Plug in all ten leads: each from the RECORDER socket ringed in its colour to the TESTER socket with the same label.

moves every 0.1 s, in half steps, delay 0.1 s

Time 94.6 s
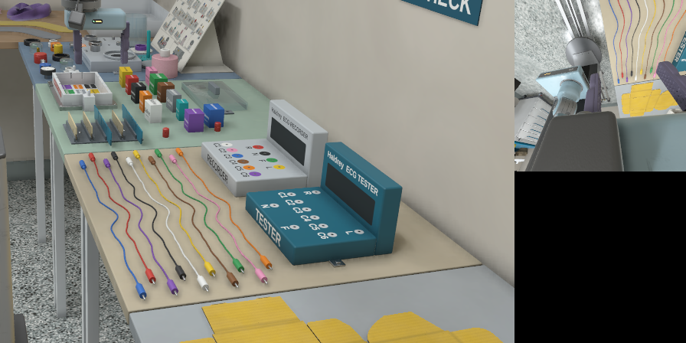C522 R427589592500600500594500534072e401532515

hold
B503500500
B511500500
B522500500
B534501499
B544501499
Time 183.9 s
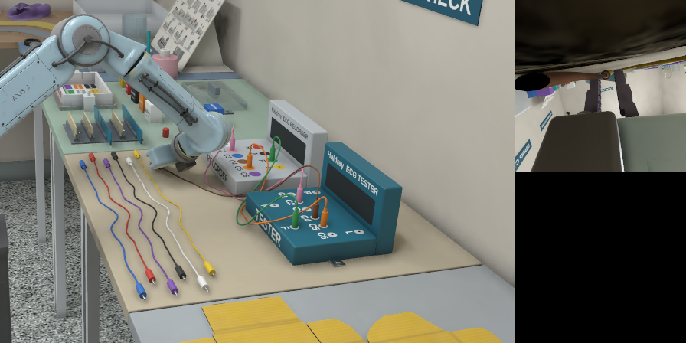C522 R456664662446562557428500431019e420584615

R500500500
R500500500501500501481
hold
hold
hold
hold
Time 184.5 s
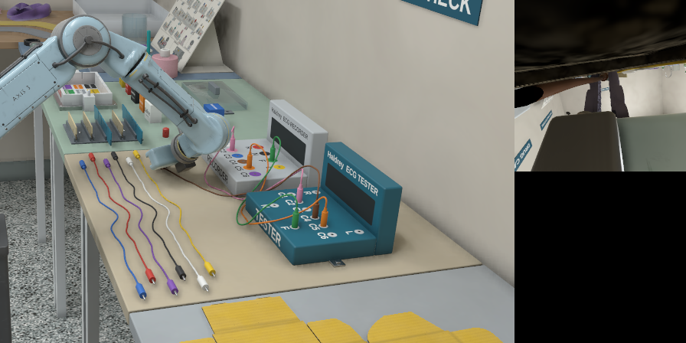C522 R456664662445561557428500431011e421584615

hold
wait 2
R500478500497498494500
R503452500493494487500
R508428500490490479500
R514418500489488472500
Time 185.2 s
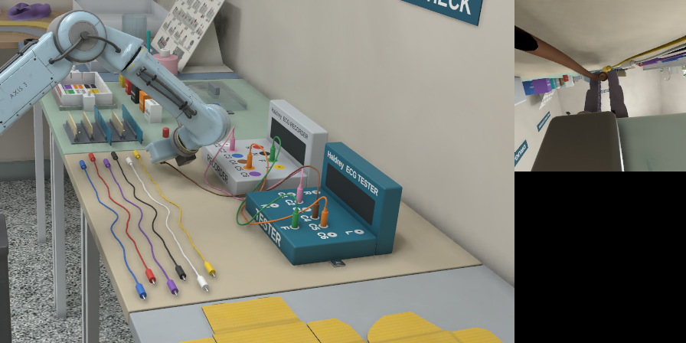C522 R457657661448566553430502429011e416579614

R517416500487486468500
R521424499486486466500
R527428498486486466500
R531432497487486468500
R538438496487486468500
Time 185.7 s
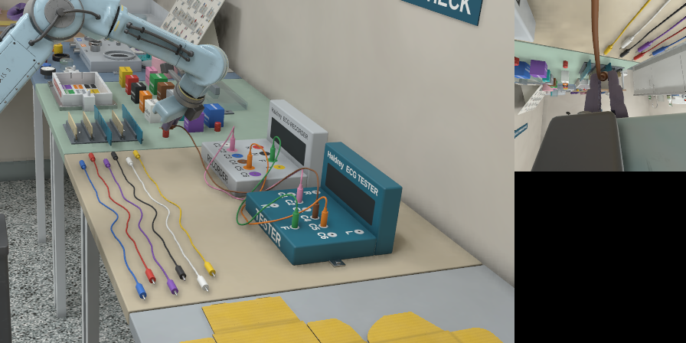C522 R463636661465586538442512419011e407571612

R544440496487486468500
R547446496487486468500
R554456494487486468500
R559464494487486468500
R562474491487488468500
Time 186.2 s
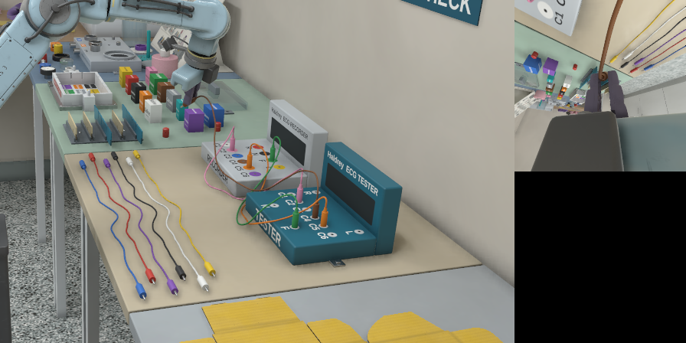C522 R476621660488597523458517411011e408572613

R565486491487488468500
R565496491486486466500
R568504491486486466500
R564510493487486468500
R561524493489486466500
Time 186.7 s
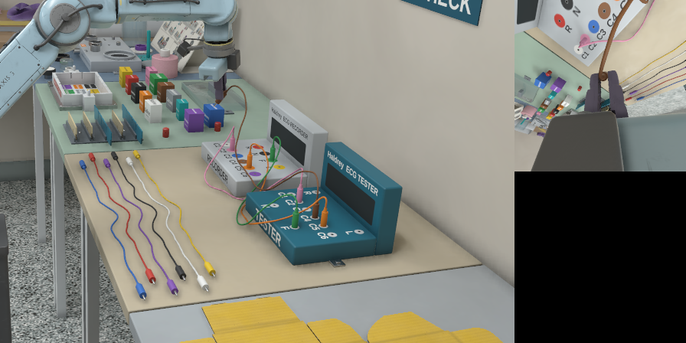C522 R491619657513598512474515405011e412577615

R554536491489486466500
R540548494487486468500
R525560497487488468500
R510570501486488466500
R499572501486486466500
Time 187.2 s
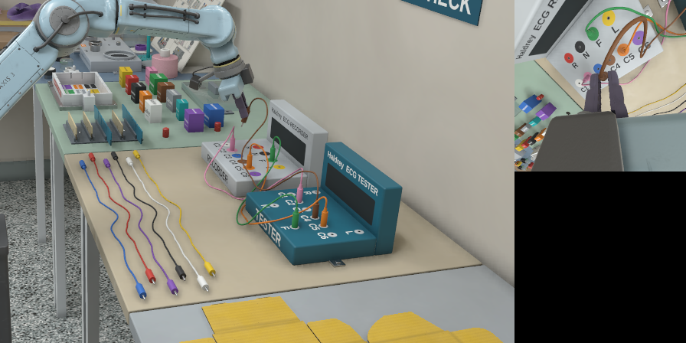C522 R505631655544590503492508401011e406578622

R493562501489488472500
R493552501491492477500
R496538501496496487500
R497524500497498494500
R499510499
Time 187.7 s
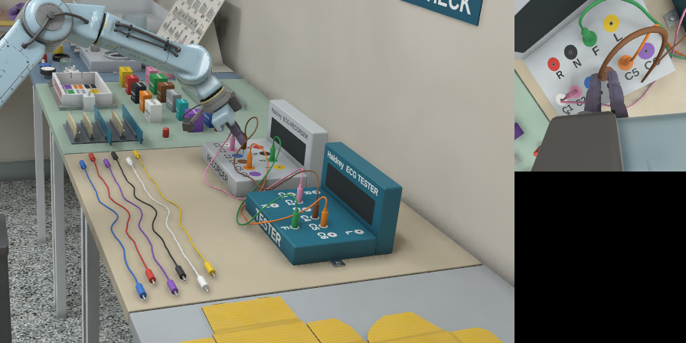C522 R504645656561579501501500400011e400580628

hold
hold
hold
hold
R501504499503500500500
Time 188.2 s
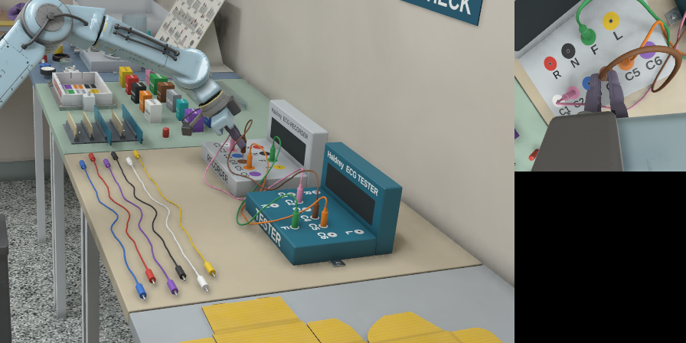C522 R504646656561579500501499400011e399580628

R503510497506500500500
R503512497
R501510499
R499514499
R499518499
